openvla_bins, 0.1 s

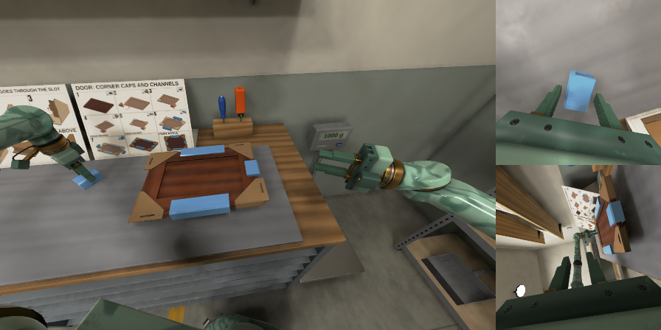R 178 -10 400, -95 -21 21, 0 71 70, 30. L -579 34 587, 0 70 72, -88 -34 33, 61. Base. Head 12 45. Camera 493, 0 -71 -71

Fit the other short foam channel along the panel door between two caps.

128 128 128 128 128 128 70 128 128 128 128 128 128 135 128 128 128 128 128
